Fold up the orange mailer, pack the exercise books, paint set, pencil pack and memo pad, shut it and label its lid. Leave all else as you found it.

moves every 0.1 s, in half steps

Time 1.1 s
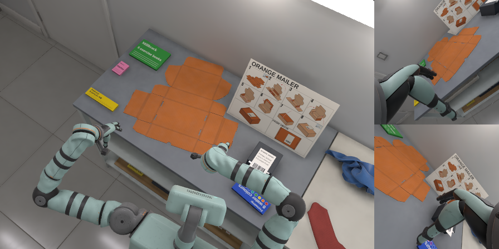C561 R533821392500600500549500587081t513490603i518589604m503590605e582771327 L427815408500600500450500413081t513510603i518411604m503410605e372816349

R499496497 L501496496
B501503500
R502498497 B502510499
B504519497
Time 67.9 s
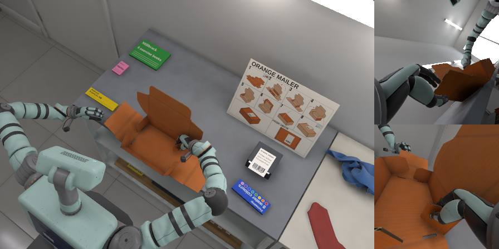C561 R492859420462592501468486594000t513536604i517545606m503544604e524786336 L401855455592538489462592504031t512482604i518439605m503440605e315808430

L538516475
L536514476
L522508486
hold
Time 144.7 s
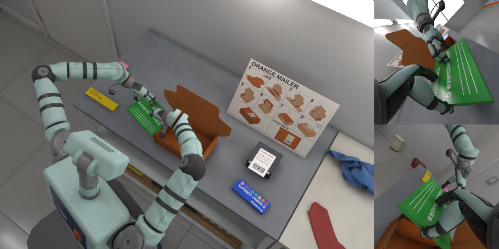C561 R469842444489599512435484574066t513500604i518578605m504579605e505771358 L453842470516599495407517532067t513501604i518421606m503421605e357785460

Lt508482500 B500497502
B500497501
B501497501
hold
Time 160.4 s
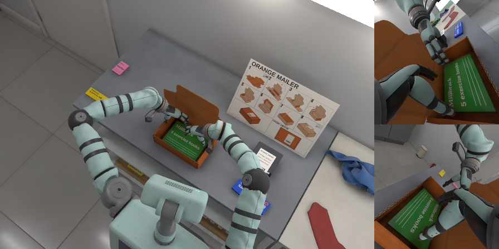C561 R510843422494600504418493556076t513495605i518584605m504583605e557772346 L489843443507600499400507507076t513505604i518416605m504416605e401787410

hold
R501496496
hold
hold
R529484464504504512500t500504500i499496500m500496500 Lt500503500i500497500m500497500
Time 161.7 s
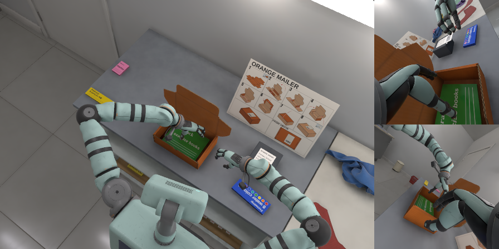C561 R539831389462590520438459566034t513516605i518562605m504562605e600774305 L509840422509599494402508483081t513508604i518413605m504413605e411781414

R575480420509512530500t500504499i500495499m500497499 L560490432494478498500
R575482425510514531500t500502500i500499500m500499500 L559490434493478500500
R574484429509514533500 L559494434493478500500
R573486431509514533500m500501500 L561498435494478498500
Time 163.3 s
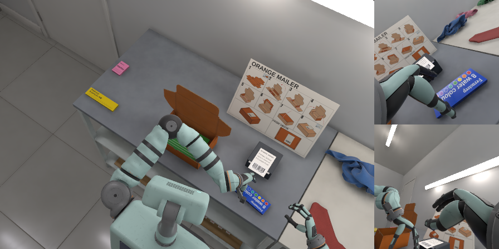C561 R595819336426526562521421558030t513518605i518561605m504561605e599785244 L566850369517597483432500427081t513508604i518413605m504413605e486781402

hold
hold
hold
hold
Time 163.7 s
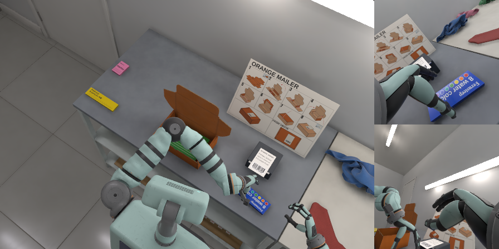C561 R595819337426526562521421558030t513518605i518561605m504561605e599785244 L567851368518597483433500426081t513508604i518413605m504413605e488782401

hold
R497498501 L497498501
R495498504 L497500505
hold
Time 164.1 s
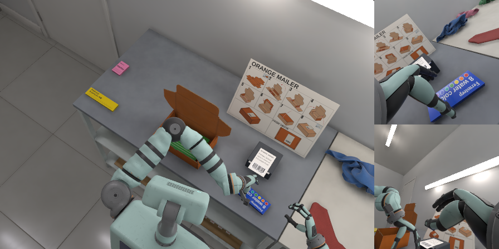C561 R595819337426526562521421558030t513518605i518561605m504561605e599785244 L567851368518597483432500426081t513508604i518413605m504413605e488782401

hold
hold
L497502501t500499501
L501536506t500494500i500504500m500504499
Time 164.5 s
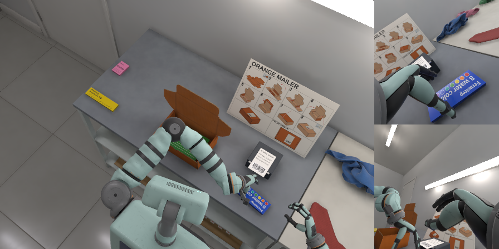C561 R595819337426526562521421558030t513518605i518561605m504561605e599785244 L567853369518597483433500426081t513508604i518414605m504413605e488783401

L507568512500502500500t500495500
R497498501 L503558509i500504500m500505500
L498528503i500504500m500506501e506520499
L497516498501500498500t500499500i500505500m500506501
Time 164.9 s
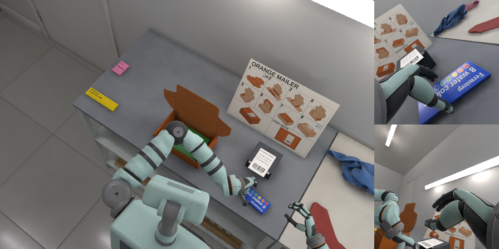C561 R595819337426526562521421558030t513518605i518561605m504561605e599785244 L568864370518597483432499427069t513502605i518420605m504420605e489791402

L497512498t500499499i500505500m500505500
L498506499t500497500i500504500m500505500
Li500505500m500505500
L497498501t500496500i500505500m500505500
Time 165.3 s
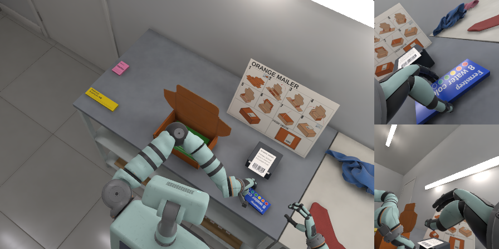C561 R595819337426526562521421558030t513518605i518561605m504561605e599785244 L568866370518597483432500427061t513500605i518426605m504426606e490793402

Li500505500m500505500
Lt500497500i500505500m500505500
Lt499501500i500505500m500505500
Lt499500500i500501500m500501500
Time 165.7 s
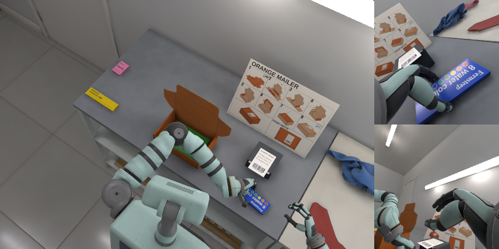C561 R595819337426526562521421558030t513518605i518561605m504561605e599785244 L568866370518597483432500427056t513499605i518431605m504431606e490793402

Lt500486500i500506500m500503499
Lt501472497i500513498m500506498
Lt502464494i499520496m500510497
L494490501m500511497
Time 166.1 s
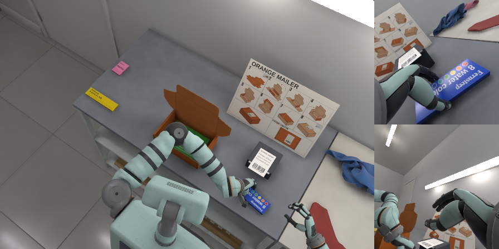C561 R595819337426526562521421558030t513518605i518561605m504561605e599785244 L568866370518597483432500427052t513495605i518431605m504430605e490793402

L486456507i499523495m500514497
L474422517t503466494
L450420534500498500500
L430436550500496500500
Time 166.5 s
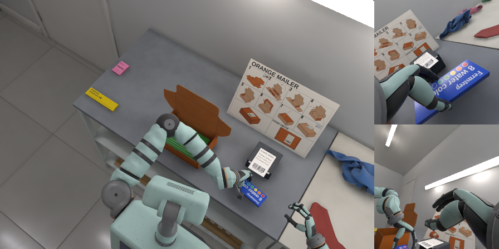C561 R595819337426526562521421558030t513518605i518561605m504561605e599785244 L560852376519597484433500426052t513496605i517431605m503431605e482784406

L423448557500496500500e419456535
L420456557499496502500
L420462562499494502500
L419470566
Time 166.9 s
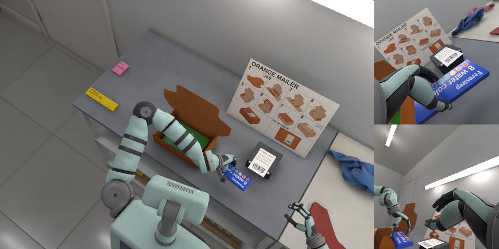C561 R595819337426526562521421558030t513518605i518561605m504561605e599785244 L543843390520597484436500424052t513496605i517431605m503431605e462776414

L420480569502496501500
L422488573502494501500
L421492574499494502500
L419494573499494502500e402504499
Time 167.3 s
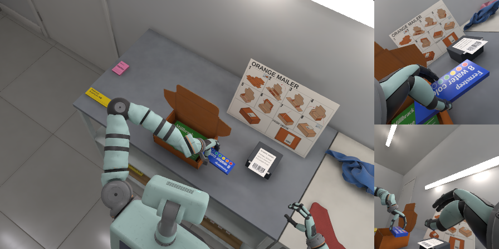C561 R595819337426526562521421558030t513518605i518561605m504561605e599785244 L526841406520597484439500421052t513496605i517431605m503431605e438776418

L420494572499494502500e405502491
L420496569500494500500e408508486
L418498568500494500500
L416498567502494501500
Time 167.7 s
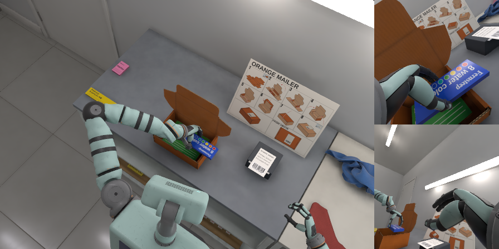C561 R595819337426526562521421558030t513518605i518561605m504561605e599785244 L509841422521597485442500419052t513496605i517431605m503431605e416777414

L416500567502494501500
L424498562500496500500
L453498538
L483498510
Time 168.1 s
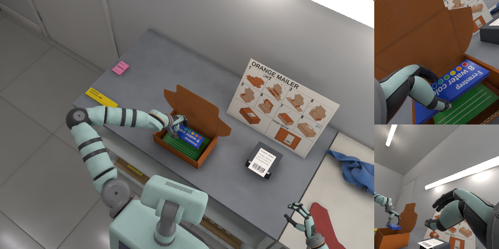C561 R595819337426526562521421558030t513518605i518561605m504561605e599785244 L496841433521597486444500417052t513496605i517431605m503431605e402780408

L498498499501498503500
hold
hold
L491496506t501466493i500522496m500512498
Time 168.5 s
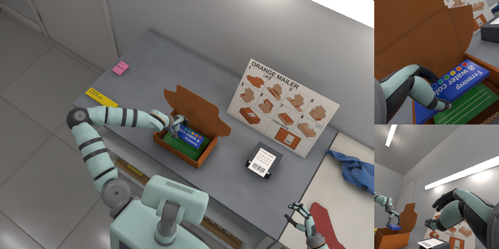C561 R595819337426526562521421558030t513518605i518561605m504561605e599785244 L496841433520597486444500417052t513496605i517431605m503431605e402780409

L487502515
L499528523
L514556526
L514570519
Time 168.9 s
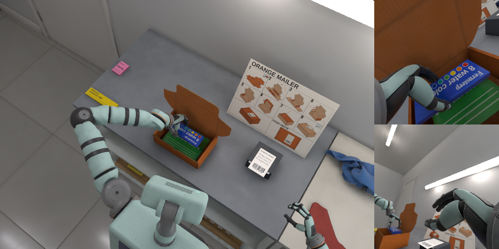C561 R595819337426526562521421558030t513518605i518561605m504561605e599785244 L496850438520597486445499417052t512495605i518431605m503431605e405782411

L506572506e527526521
L500548500e515516513
L497524498501500498500
L498514496
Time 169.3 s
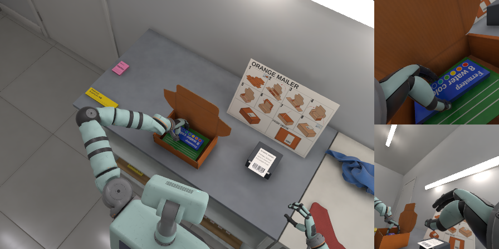C561 R595819337426526562521421558030t513518605i518561605m504561605e599785244 L497861438520597486444500417052t512495605i518431605m503431605e408786414

L499512497
L500506500
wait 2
Lt502474497i499516498m500509499
Lt501491500i500506500m500503500
Lt500501500i500499500m500499500
Lt500501500i500499500m500499500
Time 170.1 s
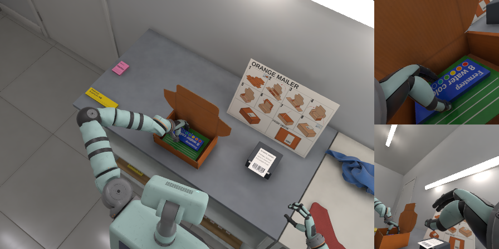C561 R595819337426526562521421558030t513518605i518561605m504561605e599785244 L497862438521597486444500417055t512498604i518430605m503430605e408787414

Lt500501500i500498500m500498500
Lt500501500i500498500m500497500
Lt500504500i500493500m500492500
Lt500508500i500489500m500486500
Lt500506500m500485500
Lt500502500m500487499
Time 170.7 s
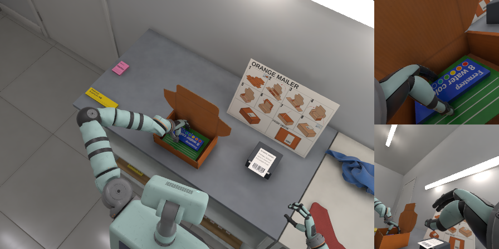C561 R595819337426526562521421558030t513518605i518561605m504561605e599785244 L497862438520597486444500417074t512505604i518419606m503418605e408787414

hold
Li500499500
Lm500499500
Lm500501500
L498490499
